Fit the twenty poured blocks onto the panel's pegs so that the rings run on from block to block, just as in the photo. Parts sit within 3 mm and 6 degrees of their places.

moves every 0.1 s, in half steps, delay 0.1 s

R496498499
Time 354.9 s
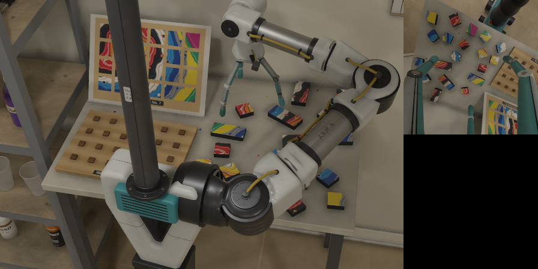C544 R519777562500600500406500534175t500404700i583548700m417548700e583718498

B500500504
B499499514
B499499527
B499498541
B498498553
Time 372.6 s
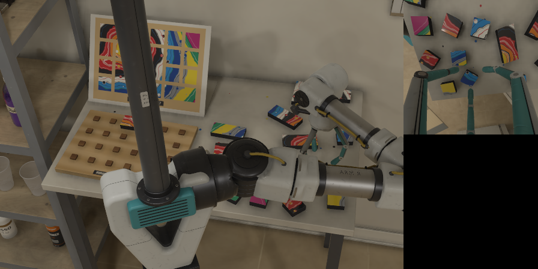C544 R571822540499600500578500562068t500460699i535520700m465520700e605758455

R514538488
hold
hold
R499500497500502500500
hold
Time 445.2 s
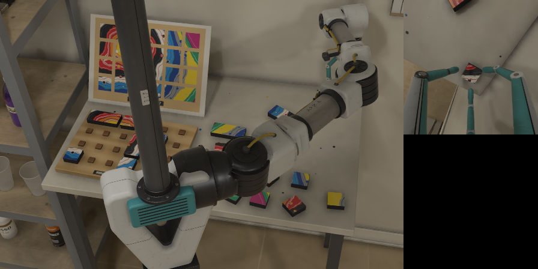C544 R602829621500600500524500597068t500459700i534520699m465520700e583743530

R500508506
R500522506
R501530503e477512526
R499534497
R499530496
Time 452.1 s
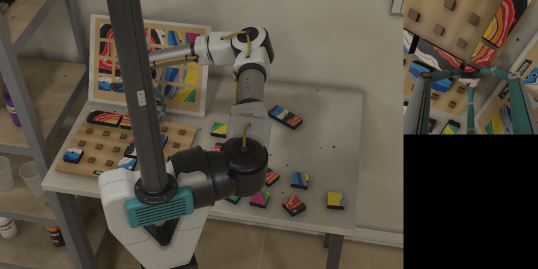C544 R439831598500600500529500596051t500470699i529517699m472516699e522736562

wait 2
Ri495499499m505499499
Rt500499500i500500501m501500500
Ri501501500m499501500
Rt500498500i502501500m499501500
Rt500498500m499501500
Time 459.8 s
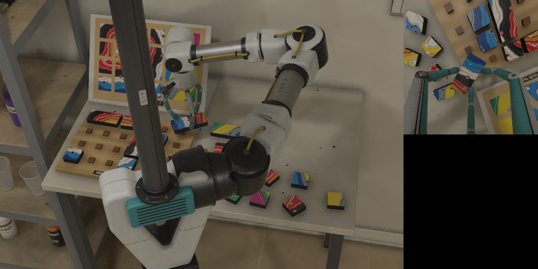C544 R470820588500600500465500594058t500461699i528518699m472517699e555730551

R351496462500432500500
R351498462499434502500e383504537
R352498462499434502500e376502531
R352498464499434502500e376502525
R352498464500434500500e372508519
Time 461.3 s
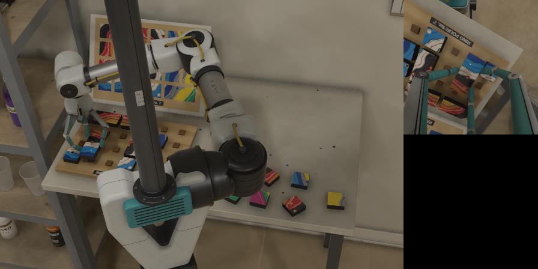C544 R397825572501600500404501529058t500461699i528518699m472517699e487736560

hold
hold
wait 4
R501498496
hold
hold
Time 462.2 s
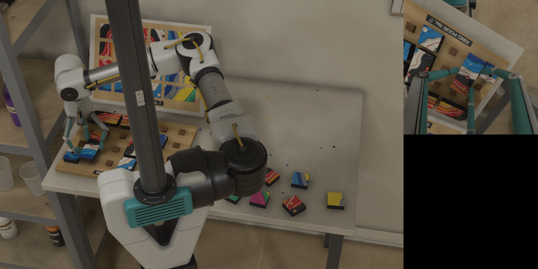C544 R396827572500600500404500528058t500461699i528518699m472517699e486737560

hold
hold
R499508496
R502518494
R502524494e500510500
R502522494
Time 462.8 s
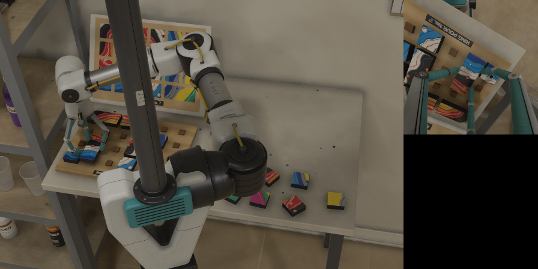C544 R397829571500600500404500528058t500461699i528518699m472517699e486738560

R501514496
R499512496
hold
hold
hold
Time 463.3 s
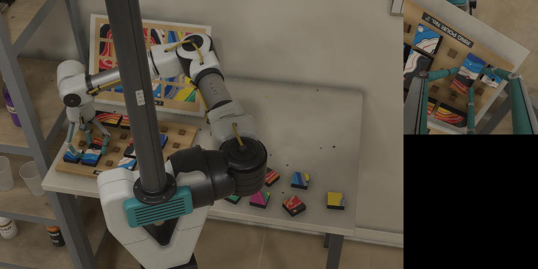C544 R397832571500600500404500528058t500461699i529518699m472518699e486739560

hold
Rt500505499i500497500m500497500
Rt500501500i500500501m500500501
Rt500499500i501500500m499500500
Rt500498500i502501500m498500500
Rt500498500i503501500m497501500
Rt500498500m497501500
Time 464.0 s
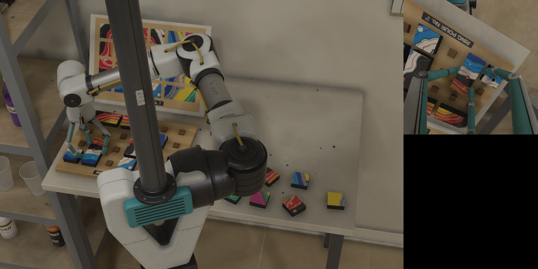C544 R397832571500600500404500528061t500459699i529518699m471519699e486739560

Rt500499500i504502500
Rt500501500i504502500
R499486497t500502500
R499466497i504502500
R509446497500502500500
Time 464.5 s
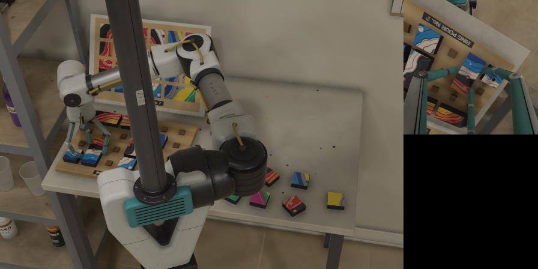C544 R397830571500600500404500528064t500459699i532520699m468520699e486738560

R530438497500506500500i503501500m499500500
R564444498500516500500m498500500e568462510
R597458498500528500500m497500500e595464512
R623472498500542500500e623468511
R638486497498554499500e635476506
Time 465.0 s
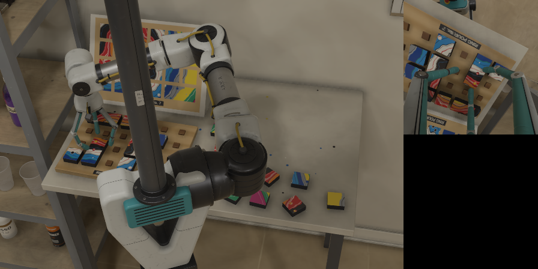C544 R407821571500600501407500537067t500460699i535521699m466520699e495733561

R642492496498562499500
R645498495498566499500
R642498496498568499500
R642498496500570500500
R645498495499570497500
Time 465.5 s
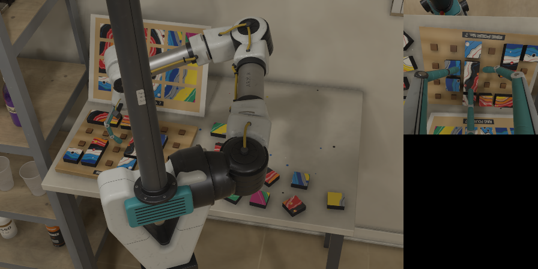C544 R434820571499600500430499571068t500460699i535521699m465520699e522729561

R645498495499570497500e637494461
R645498495499570497500e633492453
R642496496500570500500
R643498494500570500500
R645498495501570498500
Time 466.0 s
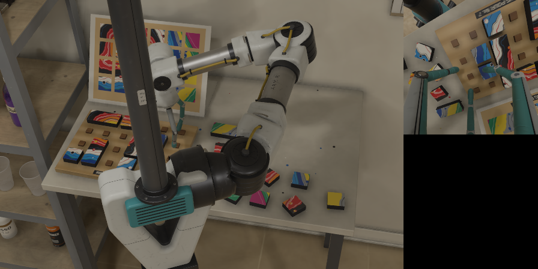C544 R462820571499600500470499595068t500460699i535521699m465520699e548728554

R645500495499566497500
R642502496499558497500
R633512497499546497500e610522416
R615524496501532498500
R585536496
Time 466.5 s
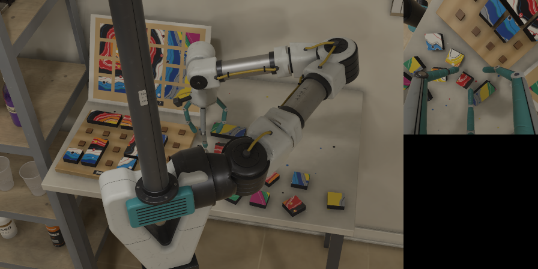C544 R492822570500600500511500599068t500460699i535521699m465520699e576733537

R550544495
R524540497
R507528498500502500500
hold
hold
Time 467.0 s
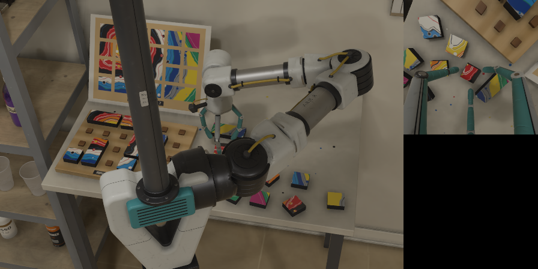C544 R499829570500600500514500599068t500460699i535521699m465520699e580736533

R499500497500500500500
R499498497
hold
R500508500
R501524503
R503538503
R502542501
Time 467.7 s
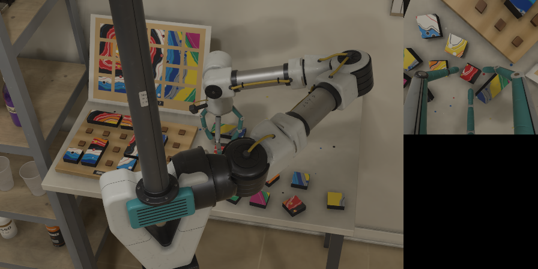C544 R499831571500600500515500599068t500460699i535521699m465520699e580738533

R501532498t500505500i496497500m504498500
R499518497t500511500i491494500m509495500
Rt500511500i490494500m509495500
Rt500504499i495497499
Rt500504498i492496498m509496498
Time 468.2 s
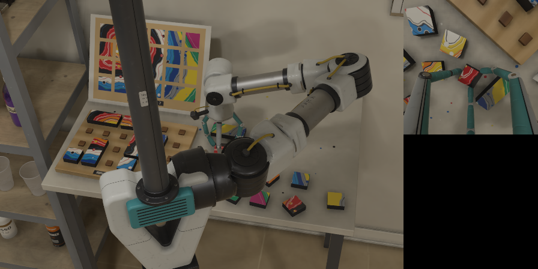C544 R499836571500600500515500599052t500469700i529516699m471516699e580740534

hold
R499484497
R499460497t500503500i492497499
R490434499500498500500e504474495
R475416500500492500500e491462503
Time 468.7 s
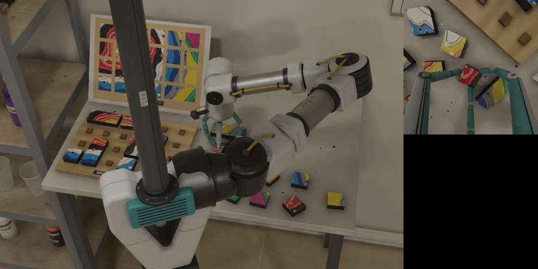C544 R499835571500600500515500599051t500470698i529515699m472516699e580739533

R447418502501478498500
R410434506501458498500i492498498
R387454509501438498500
R381474509498422499500
R386486509498414499500
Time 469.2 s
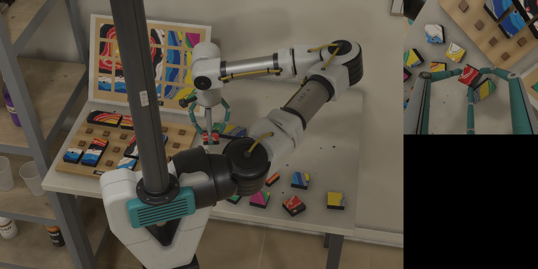C544 R489822572500600500497500600051t500470699i528516699m472516699e572732540

R391494506499410502500m508497498e412488555
R394496507499408502500e414490550
R396498508501406503500e414492545
R396498508502406501500
R397498506502406501500
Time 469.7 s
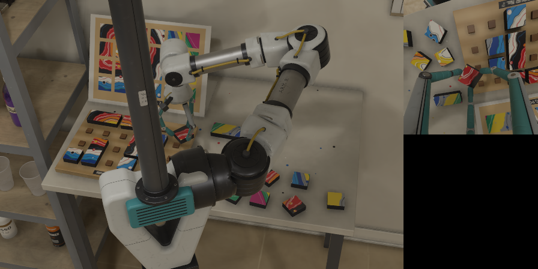C544 R466820575500600500437500578051t500470699i528516699m472516699e551728553

R397498506502406501500
R397498506500406500500m509498498
R396498508499406502500e407504528
R397498506500406500500
R396496508502406501500i491498498
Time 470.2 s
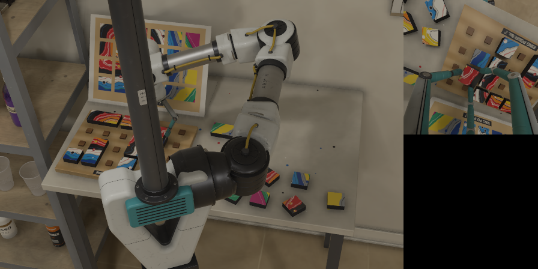C544 R448821576500600500405500532051t500470699i529516699m472516699e536729559

R397496506502406501500
R397498506502408501500
R399498507502408501500
R398498509502406501500e405512507
R399498507500406500500
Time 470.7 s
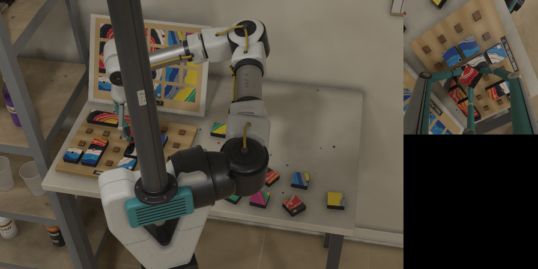C544 R429820578500600500404500471051t500470699i528516699m472516699e517731562

R397498506500406500500
R394498507500406500500
R388498508502408501500
R375500509502414501500e378522481
R371506508501428503500e371524475
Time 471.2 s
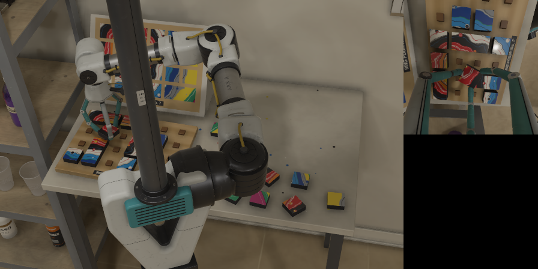C544 R409820580500600500439500420051t500470699i528516699m472516699e498734562

R379512509502448501500
R406524505502468501500
R442534502m509497498
R470534501t500502499
hold
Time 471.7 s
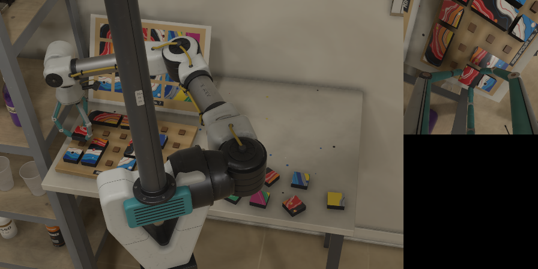C544 R388824582500600500471500404051t500470699i528516699m472516699e475740557

Rt500502500
hold
Rt500502500
hold
hold
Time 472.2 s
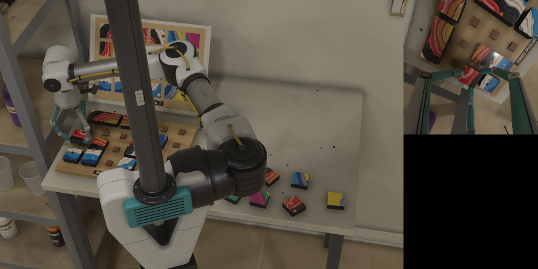C544 R387827583500600501471500404051t500470699i528516699m472516699e475741557

R500510494i491498498
R501520490
R501524490
R500522494
R499516496
R499510497
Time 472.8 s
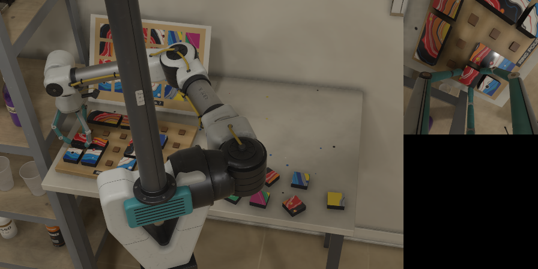C544 R387831582500600500471500404051t500470699i528516699m472516699e475743557

R499506497i491499499
hold
hold
Rt500501500i496499500m505499499
R499502497500500500500t500499500i500499500m501500500
Ri501500500m499500500
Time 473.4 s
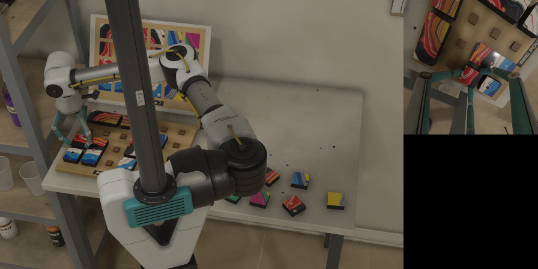C544 R387831582500600500471500404051t500470699i528516698m471516699e475744557

Rt500498500i502501500m499501500
R501490498t500499500i501501500m500501500
R501468496t500499500i502501501m500501500e504482501
R513448498t500492500i508505501m495504500e517468506
R534436499t500486500i513507501m489507500e538458512
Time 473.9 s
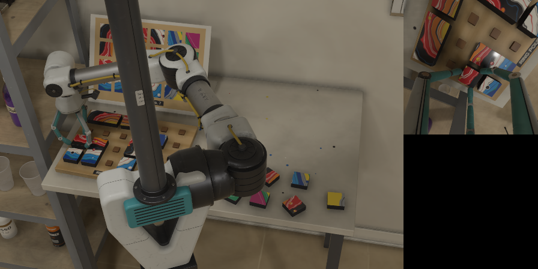C544 R387831582500600500471500404055t500468699i529517698m469517699e475744557

R565442500t500487500i510506500m491506500e571462521
R600456503i505503500e604470528
R627472506e625474528
R641484506
R647494506
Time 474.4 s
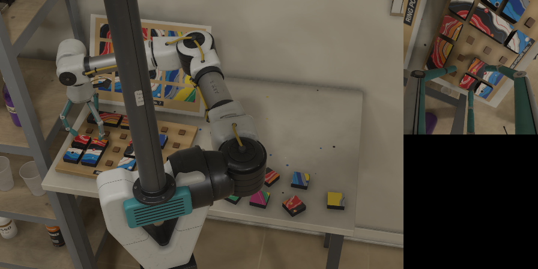C544 R400821583500600501471501404081t500453699i541524699m459523699e489736561

R648498504
R650498505e643496501
R648498504e642494492
R648496504e638494484
R648498504e638498476
